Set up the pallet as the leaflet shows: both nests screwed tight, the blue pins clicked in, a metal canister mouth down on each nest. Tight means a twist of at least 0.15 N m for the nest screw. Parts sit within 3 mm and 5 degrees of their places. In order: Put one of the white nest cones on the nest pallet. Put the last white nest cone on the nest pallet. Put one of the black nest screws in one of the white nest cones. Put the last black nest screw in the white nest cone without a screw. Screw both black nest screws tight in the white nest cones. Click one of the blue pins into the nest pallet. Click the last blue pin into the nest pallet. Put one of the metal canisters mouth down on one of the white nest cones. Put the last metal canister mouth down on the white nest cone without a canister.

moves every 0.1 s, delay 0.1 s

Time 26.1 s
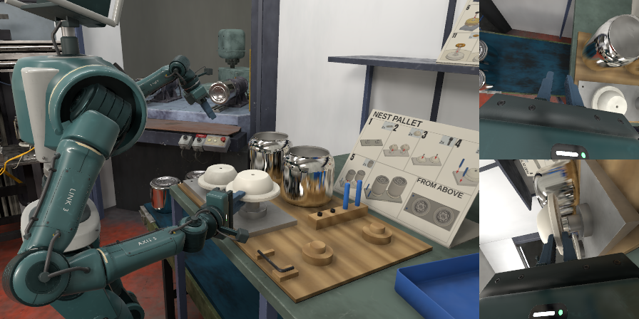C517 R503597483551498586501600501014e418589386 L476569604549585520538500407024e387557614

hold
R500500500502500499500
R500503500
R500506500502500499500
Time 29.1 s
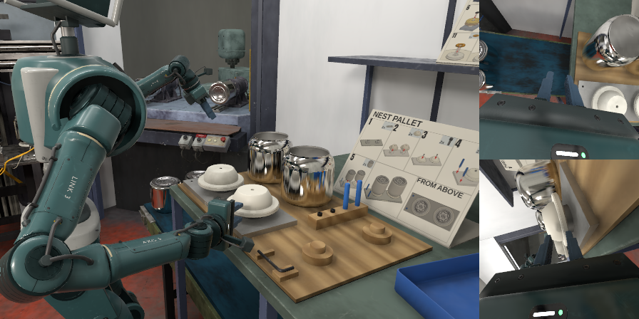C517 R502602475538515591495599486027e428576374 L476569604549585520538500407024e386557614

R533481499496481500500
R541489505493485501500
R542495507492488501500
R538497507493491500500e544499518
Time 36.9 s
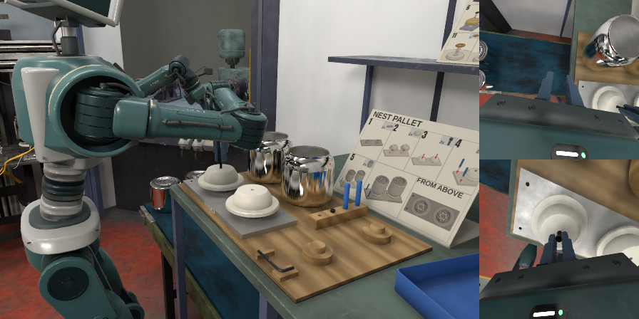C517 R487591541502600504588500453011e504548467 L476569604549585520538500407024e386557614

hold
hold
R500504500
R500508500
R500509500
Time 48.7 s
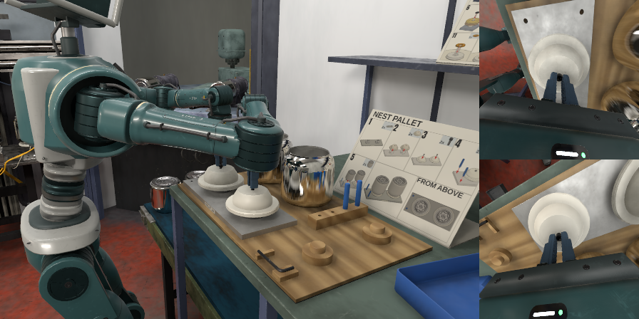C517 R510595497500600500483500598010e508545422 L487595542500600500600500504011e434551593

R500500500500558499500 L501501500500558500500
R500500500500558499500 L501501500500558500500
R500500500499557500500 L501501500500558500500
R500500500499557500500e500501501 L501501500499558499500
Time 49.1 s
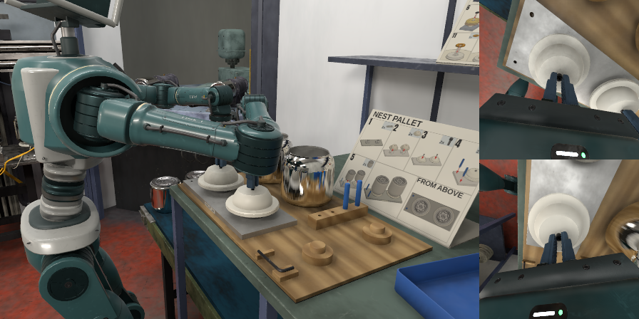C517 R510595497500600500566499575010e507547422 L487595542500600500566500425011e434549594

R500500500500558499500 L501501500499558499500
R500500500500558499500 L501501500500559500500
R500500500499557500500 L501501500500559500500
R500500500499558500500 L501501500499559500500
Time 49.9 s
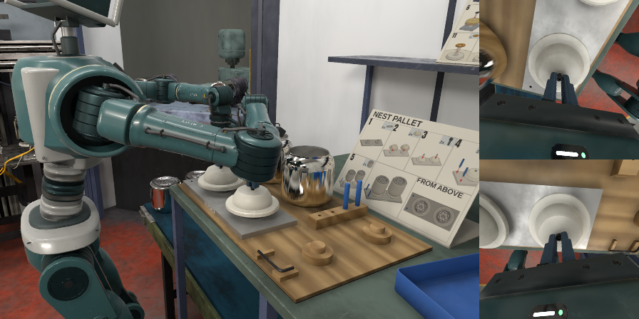C517 R510595497500600500560500420010e507550422 L487595542500600500413500451011e434544595

R500500500500558500500 L500501500499558500500
R500500500499558499500 L500501500500558500500
R500500500499558500500 L500501500500558500500
R500500500500558500500 L500501500499558500500
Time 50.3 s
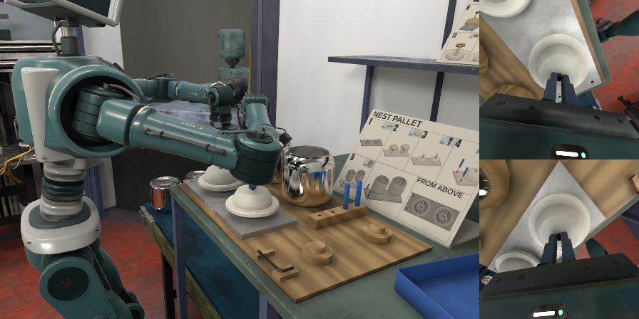C517 R510595497500600500476500403010e507551423 L487595542500600500407500537011e434543595

R500500500500558499500 L500501500499558500500
R500500501499554500515 L500501500500554500514
R500500501499533500510 L500501500500533500510
R500500500500511500500 L500501500500511500500
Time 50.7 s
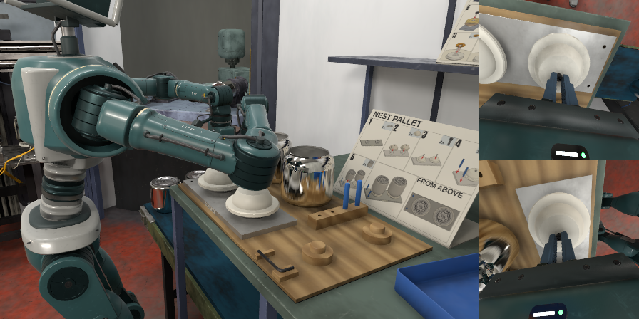C517 R510595497500600500410500456013e506554423 L487596542500600500468500595012e434541595

hold
R499500500500496500500 L500499500500496500500
R500500500500475500500 L500499500500475500500
R500500500500453500500 L500500500500453500500
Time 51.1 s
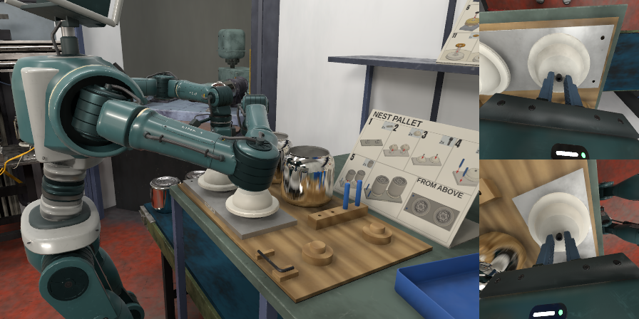C517 R510595497500600500407500463020e506554423 L487596542500600500476500597021e434541595

R500500500501444501500 L500500500500444500500
R500500500501442501500e502491499 L500500500501442500500
R501500500500442500500 L500500500501442500500
R500500500500442500500 L500500500500442500500
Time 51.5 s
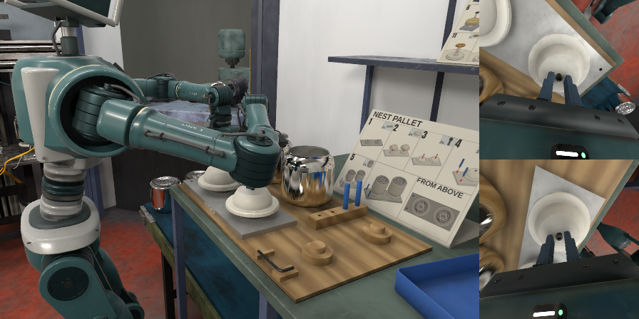C517 R510595497500600500462500407020e507552423 L487596542500600500414500551021e434543595

R500500500501442501500 L500500500500442500500
R500500500501443501500 L501500500500443500500
R500500499501443500500 L501500500500443500500
R500500500501442500500 L500500500500442500500
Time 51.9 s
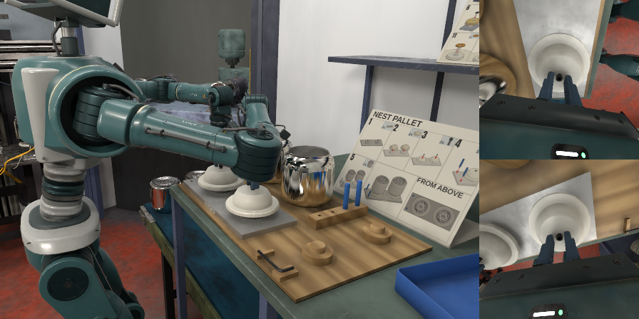C517 R510595497500600500548500412020e507550423 L487596542500600500406500465021e434544595

R500500500500442500500 L499500500501442500500
R500500500500442500500 L500500500501442500500
R500500500500442501500 L501500500500442500500
R500500500500443501500 L500500500500443500500
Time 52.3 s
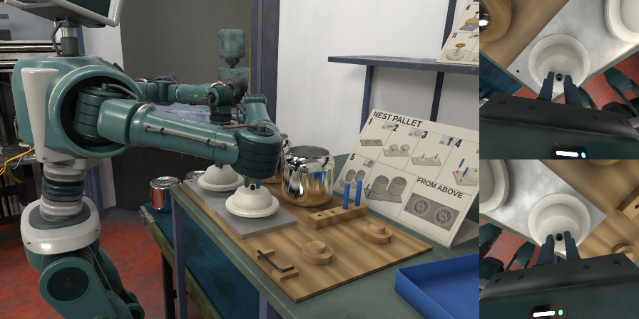C517 R510595497500600500598500482020e507548422 L487596542500600500468500405021e434546594

R500500500501442501500 L500500500501442500500
R500500500501442501500 L500500500501442500500
R500500500501442500500 L500500500500442500500
R500500501501442500500 L500500500500442500500
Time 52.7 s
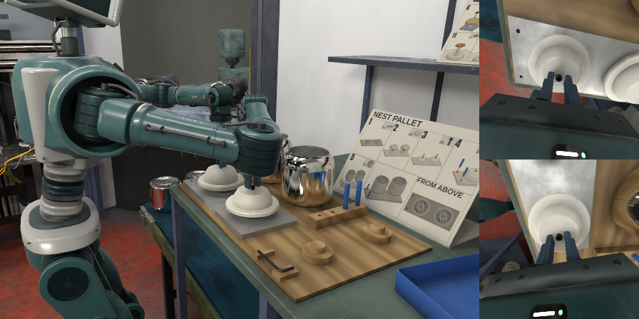C517 R510595497500600500576500565020e507547422 L487596542500600500554500416021e434549594

R500500500500442500500e501493500 L500500500500442500500
R500500500500442500500 L500500500501442500500
R500500500500443501500 L500500500501443500500
R500500500500446501479 L500500499500446500479
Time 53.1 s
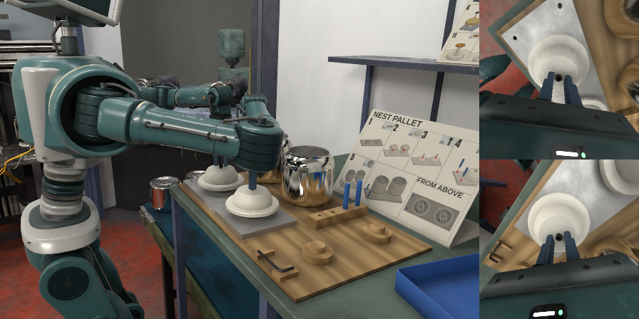C517 R510595497501600500497500600020e508545422 L487596542500600500599500489021e434551593

R500500500500467500500 L500500500500467500500
R500500500500489500500 L500500500500489500500
hold
hold
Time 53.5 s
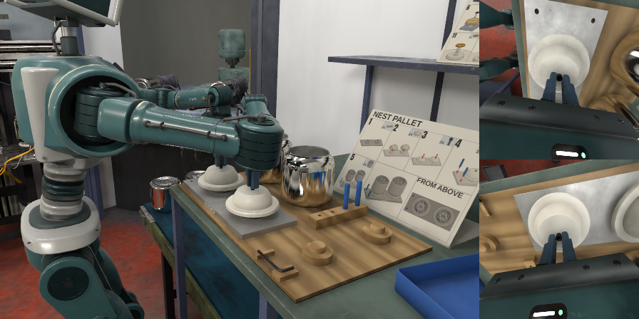C517 R510595497500600500448500585012e508544422 L487596542500600500592500540012e434553593

hold
R500500500500525500500 L501501500500525500500
R500500500500550500500 L501501500500550500500
R500500500500557500500 L501501500500558500500
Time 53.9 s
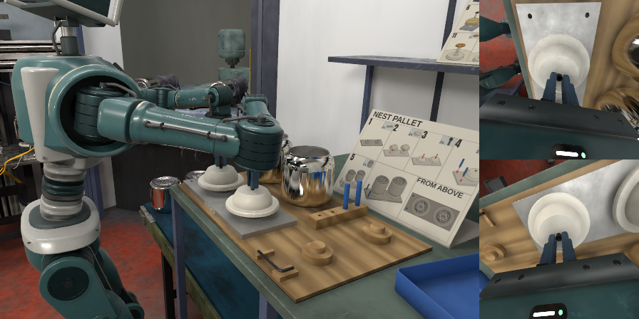C517 R510595497500600500472500596012e508545422 L487596542500600500599500515012e434553593

R500500500499557500500 L501501500499559500500
R500500500499558499500 L501501500499559500500
R500500500499558499500 L501501500500559500500
R500500500500557500500e500500500 L501501500500558499500
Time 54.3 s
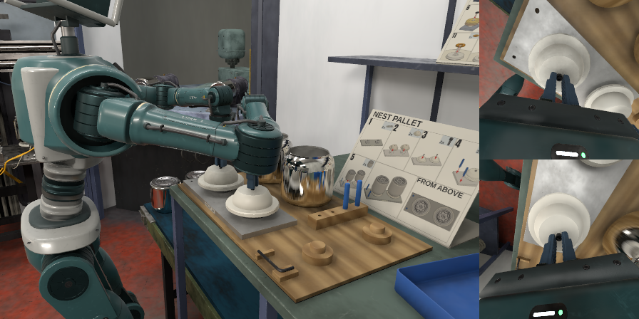C517 R510595497500600500557500582012e508546422 L487596542500600500574500433012e434550594

R500500500500558500500 L501501500499559499500
R500500500500558499500 L501501500499559500500
R500500500499558499500 L501501500500559500500
R500500500499558500500 L501501500499558500500
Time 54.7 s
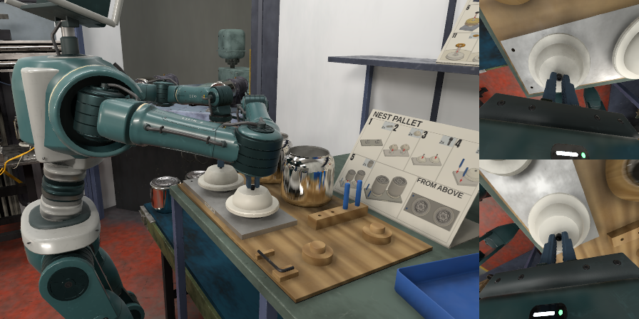C517 R510595497500600500600500508012e507547422 L487596542500600500494500400012e434547594

R500500500500558500500 L501501500499558500500
R500500500500558499500 L501501500499559499500
R500500500499557499500 L501501500499559499500
R500500500499557500500 L501501500499558500500
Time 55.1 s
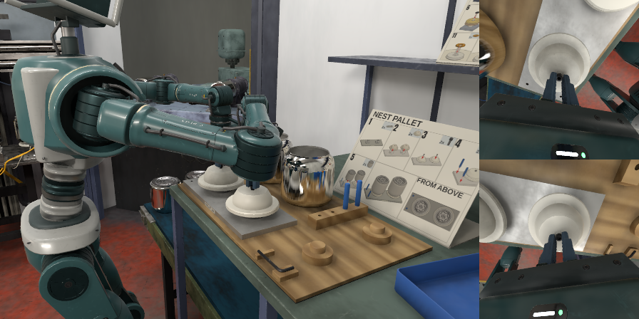C517 R510595497500600500568500427012e507549422 L487596542500600500419500442012e434545595

R500500500500558500500 L500501500500558500500
R500500500500558499500 L500501500500559500500
R500500500499557499500e500501501 L500501500499558500500
R500500500499558500500 L500501500499558501500
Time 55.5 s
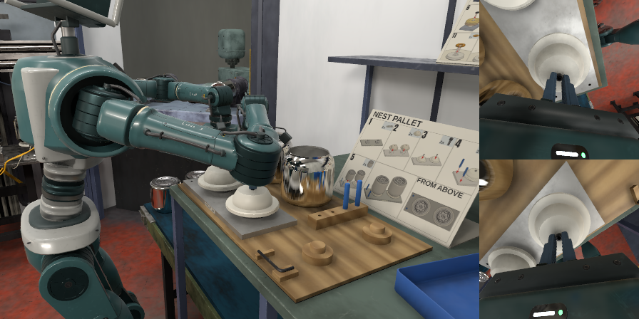C517 R510595497500600500487500401012e507552422 L487596542500600500404500527012e434543595

R500500500500558500500 L500501500500558501500
R500500500500557500500 L500501500500557500500
R500500500499554500515 L500501500500554500514
R500500500499534500509 L500501500500534500509
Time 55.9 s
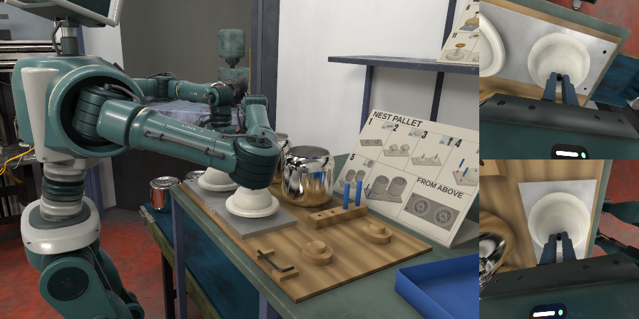C517 R510595497500600500416500447012e506553423 L487596542500600500459500591012e434542595

R500500500500511500500
L500501500500501500500
R500500500500500500500
hold
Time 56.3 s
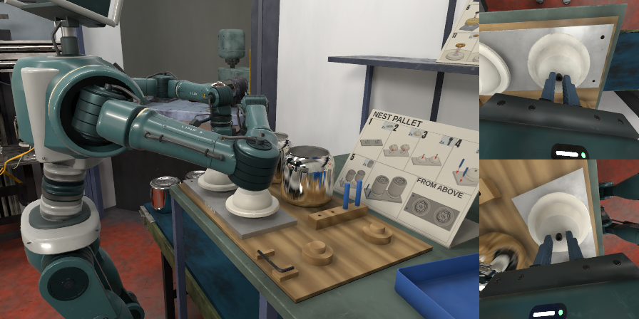C517 R510595497500600500407500464027e506554423 L487596542500600500478500598020e435541595

hold
hold
R500500501500496500500 L500500500500496500500
R500500501500475500500 L500500500500475500500
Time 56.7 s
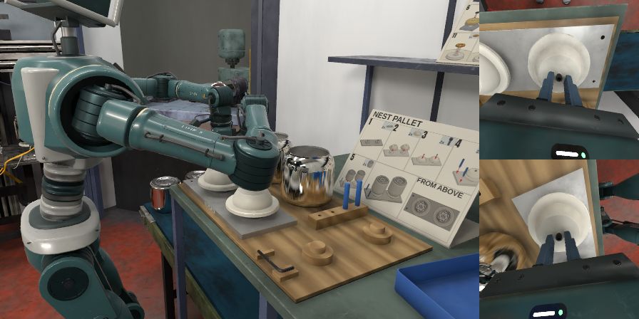C517 R510595497500600500407500464021e506554423 L487596542500600500477500597021e435541595

R500500500500453500500 L500500500500453500500
R500500499501444501500 L500500500500444500500
R500500499501443501500 L500500500501443500500
R500500500500442500500 L500500500501442500500
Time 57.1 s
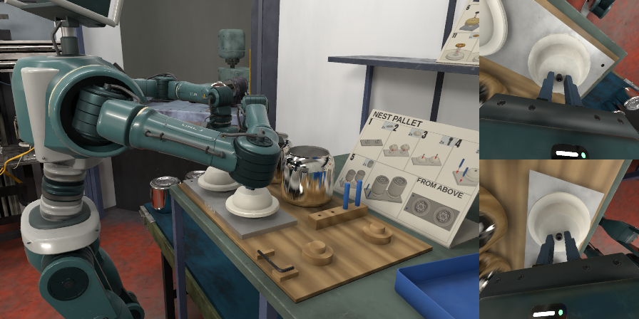C517 R510595497500600500452500412021e506553423 L487596542500600500420500560021e434542595

R500500500500442500500 L500500500500442500500
R500500500501443501500 L500500500500443500500
R500500500501443501500 L500500500500443500500
R500500500500442500500e502491499 L500500500500442500500
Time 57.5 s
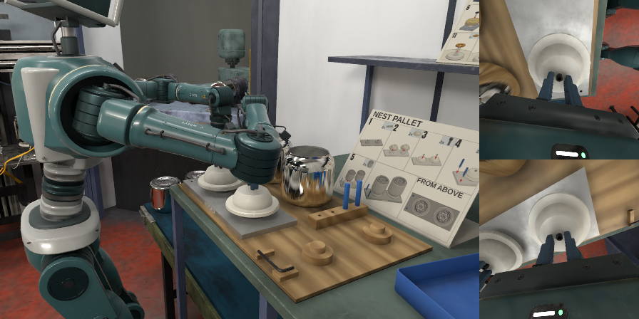C517 R510595497500600500538500407021e507551423 L487596542500600500403500476021e434544595

R500500500500442500500 L500500500501442500500
R500500500501442501500 L500500500501442500500e500500500
R500500500501442501500 L501500500500442500500
R500500500501442500500 L500500500500442500500
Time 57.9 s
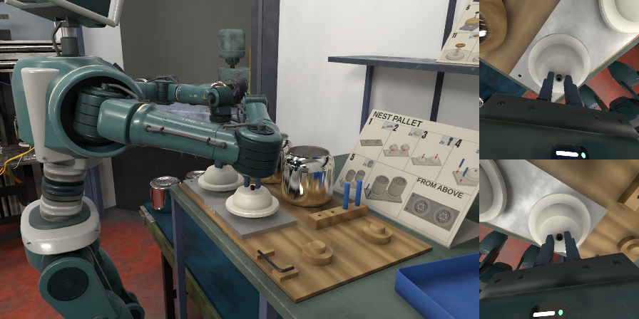C517 R510595497500600500596500471021e507548422 L487596542500600500458500409021e434546594

R500500500500442500500 L500500500501442500500
R501500500500442500500 L500500500501442500500
R500500500501442501500 L500500500500442500500
R500500500500442501500 L500500500500442500500
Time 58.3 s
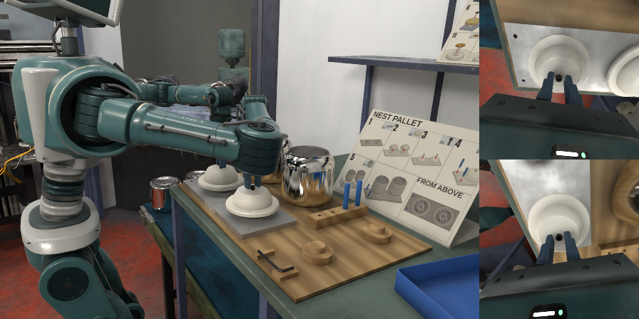C517 R510595497500600500583500556021e508547422 L487596542500600500544500410021e434547594

R500500500500442500500 L500500500501442500500
R500500500500443501500 L500500500501443500500
R500500500500443501500 L500500500500443500500
R500500500501442501500 L500500500500442500500
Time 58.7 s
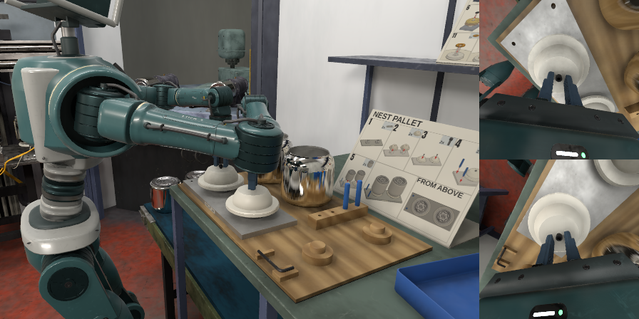C517 R510595497500600500509500600021e508546422 L487596542500600500597500477021e434550594

R500500500501446501479 L500500500500446500479
R500500500500467500500 L500500499500467500500
R500500500500489500500 L500500500500489500500
R500500500500498500500
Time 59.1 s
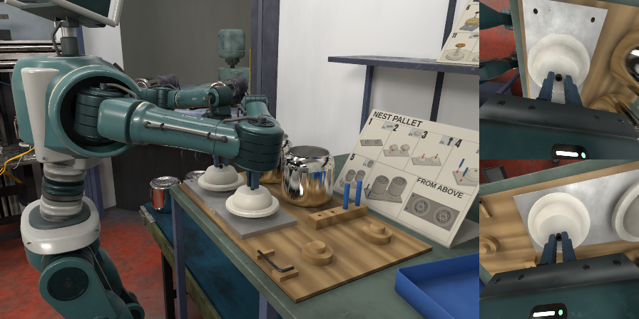C517 R510595497500600500449500586011e508545422 L487596542500600500592500539021e434552593

L500500500
hold
hold
hold
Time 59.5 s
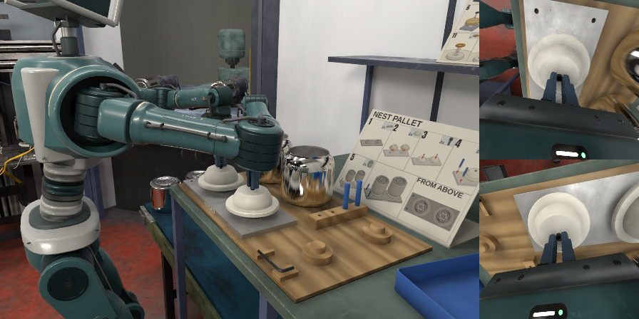C517 R510595497500600500448500585010e508545422 L487596542500600500592500539011e434552593

R500500500500504500500 L501500500500504500500
R500500500500525500500 L501500500500524500500
R500500500500547499500 L501500500500546500500
R500500500499556499500e500500499 L501500500500557500500
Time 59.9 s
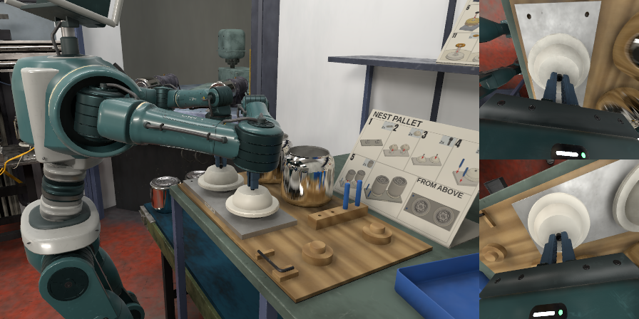C517 R510595497500600500473500596010e508545422 L487596542500600500599500514011e434552593

R500500500500557500500 L501500500500558500500
R500500500500558500500 L501500500500558500500
R500500500499558500500 L501500500499558500500
R500500500499558500500 L501500500499559500500
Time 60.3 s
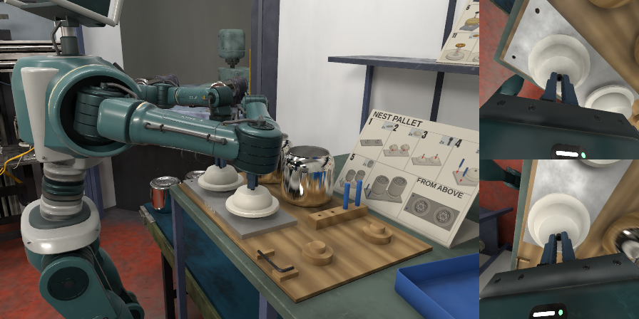C517 R510595497500600500557500582010e508546422 L487596542500600500574500433011e434549594

R500500500500557499500 L501500500499558499500
R500500500500558499500 L501500500499558499500
R500500500499558500500 L501500500499559499500
R500500500499557500500e500501500 L501500500499559500500
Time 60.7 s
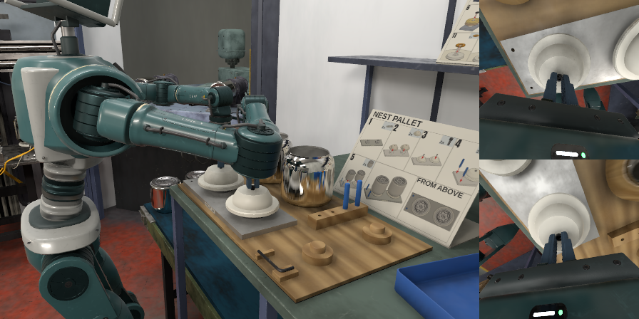C517 R510595497500600500600500507010e507548422 L487596542500600500494500400011e434547594

R500500500499558499500 L501500500500558500500
R500500500499558499500 L501500500500558499500
R500500500500558499500 L500500500499558500500
R500500500500558499500 L500500500499558500500
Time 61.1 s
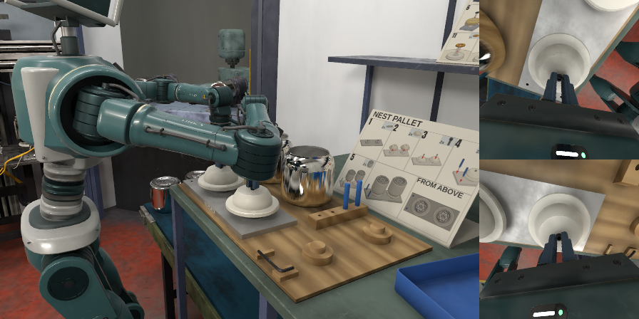C517 R510595497500600500569500428010e507549422 L487596542500600500419500442011e434544595

R500500500499558500500 L500500500499558500500
R500500500499557500500 L500500500499558500500
R500500500499558499500 L500500500500558500500
R500500500499558499500e500501500 L500500500500558500500
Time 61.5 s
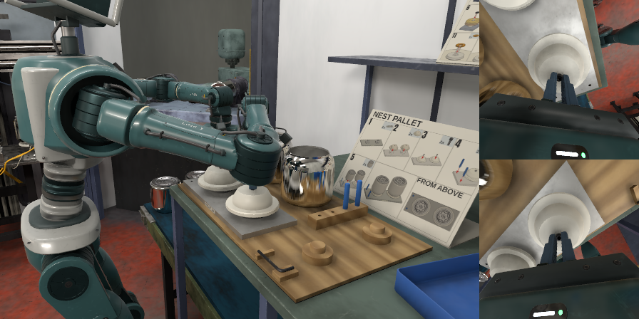C517 R510595497500600500487500401010e507551423 L487596542500600500404500527011e434543595

R500500500500558499500 L500501500500558500500
R500500500500558499500 L500501500500558500500
R500500500500554500500 L500501500500554501500
R500500500500533500500 L500501500500533501500
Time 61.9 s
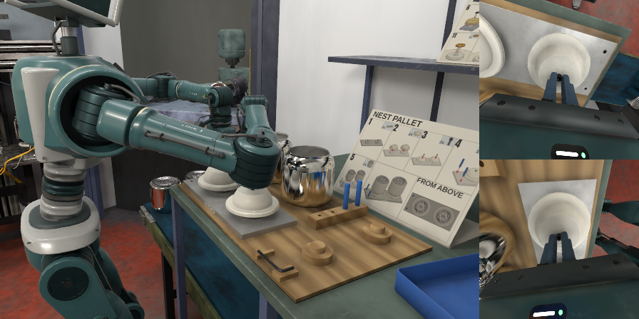C517 R510595497500600500415500447010e506553423 L487596542500600500460500591011e435541595

R500500500499511500500 L500500500500511500500
hold
R500500500500500500500
R500500500500500500514 L500500500500500500514
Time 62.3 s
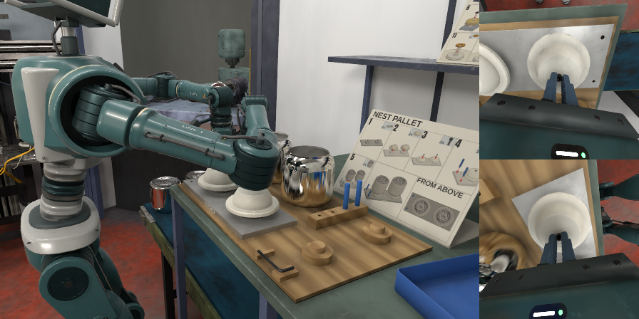C517 R510595497500600500407500464010e506554423 L487596542500600501478499598011e435541595

R500500500500500500510 L500500500500500500510
hold
hold
R500500500500496500500 L500500500500496500500
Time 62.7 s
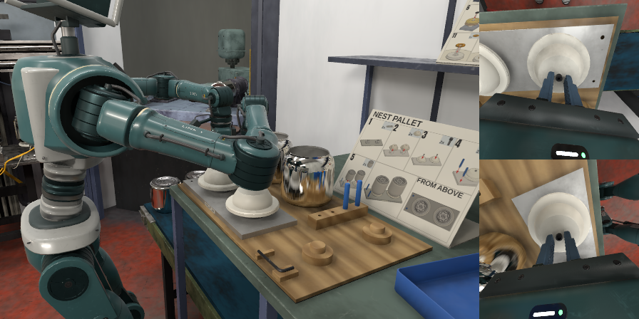C517 R510595497500600500407500464020e506554423 L487596542500600501478499598021e435541595

R500500500500475500500 L500500500500475500500
R500500500501453501500 L500500500500453500500
R500500500501444501500 L500500500500444500500
R500500500500443500500 L500500500500443500500
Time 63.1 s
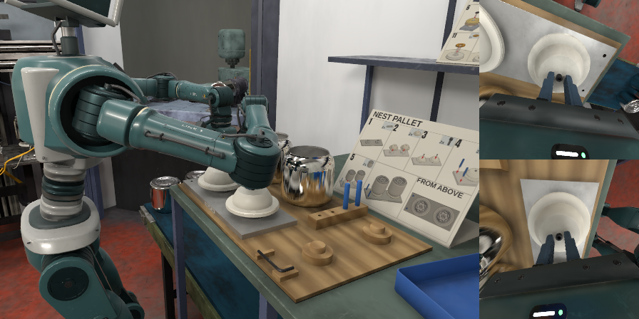C517 R510595497500600500434500425020e506553423 L487596542499600500435500576021e435542595

R500500500500442500500 L500500500500442500500
R500500500501442501500 L500500500501442500500
R500500500501442501500 L500500500501442500500
R500500500500443500500 L500500500500443500500
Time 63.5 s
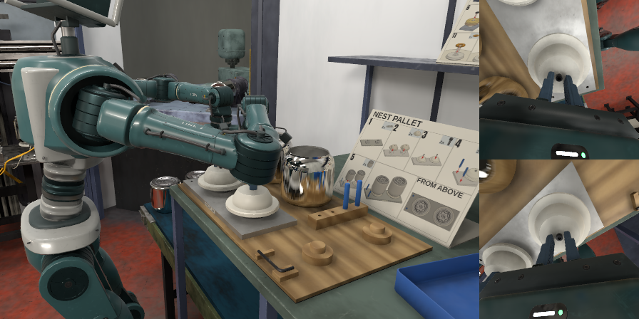C517 R510595497500600500517500401020e507551423 L487596542499600500400499497021e434543595

R500500500500443500500 L500500500500442500500
R500500500501442500500 L500500500501442500500
R500500500501442501500 L500500500501443500500
R500500500500442501500e501494498 L500500500501442500500
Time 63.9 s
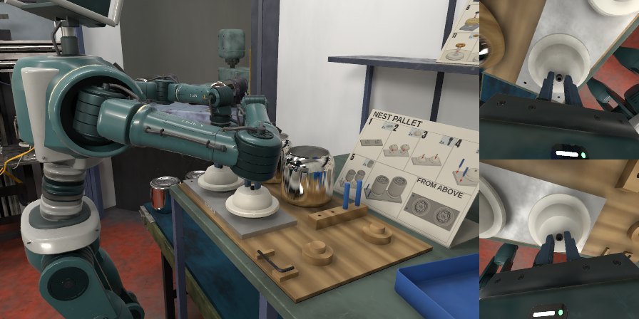C517 R510595497500600500587500451020e507549422 L487596542500600500439499421021e434545594

R500500500500442500500 L500500500500442500500
R500500500501442500500 L501500500500442499500
R500500500501443501500 L500501500501443500500
R500500500500443501500 L500500500501442500500
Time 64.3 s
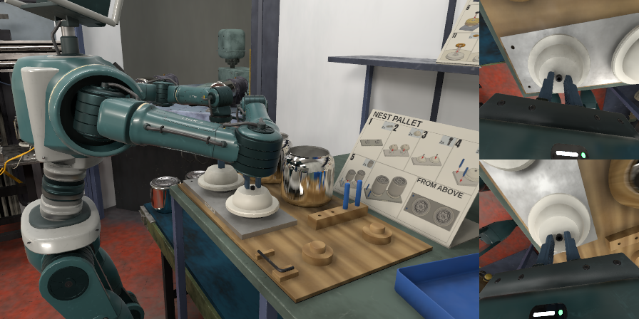C517 R510595497500600500593500537020e507547422 L487596542500600500523500403021e434547594

R500500500500443500500 L500500500500442500500
R500500500500442500500 L500500500500443500500
R500500500500442501500 L500500500500442500500
R500500500500442501500 L500500500500442500500
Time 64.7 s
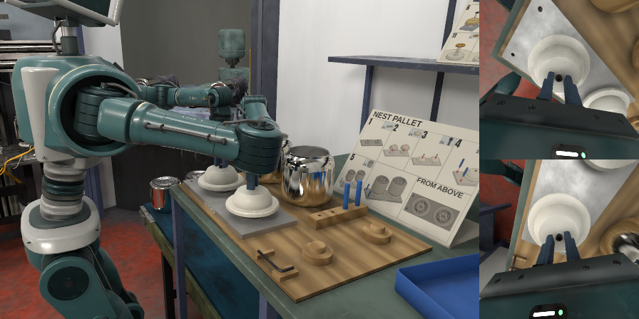C517 R510595497500600500530500595020e508546422 L487596542500600500590500457021e434550594

R500500500501442501500 L500500500501443500500
R500500500501446501479 L500500500501447500479
R500500500500467500500 L500500500500467500500
R500500500500489500500 L500500500499488500500
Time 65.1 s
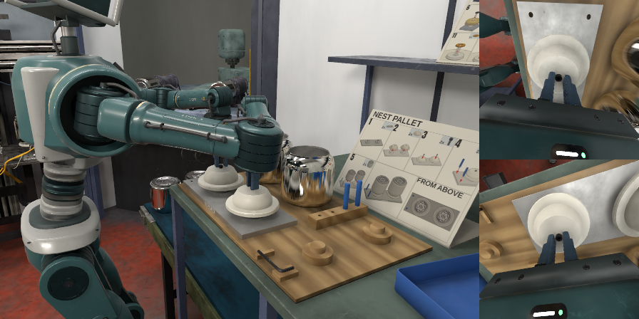C517 R510595497500600500452500588013e508545422 L487596542500600501594499535013e434553593

L501500500500498500500
R500500500500504500500 L501500500500504500500
R500500500500525500500e500499500 L501500500500525500500
R500500500500547500500 L501500500500547500500
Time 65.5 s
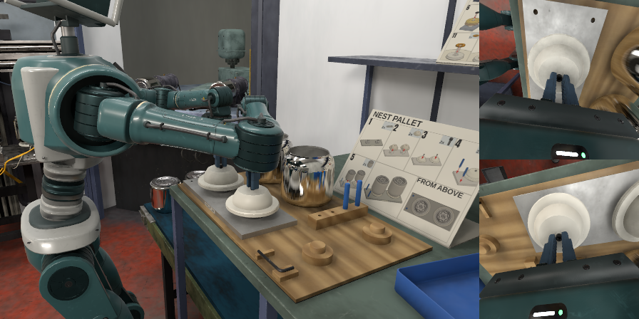C517 R510595497500600500455500589012e508545422 L487596542500600500595500533012e433553593

R500500500499556499500 L501500500500557500500
R500500500499557499500 L501500500500558500500
R500500500500558500500 L501500500499558500500
R500500500500558500500 L500500500499558500500
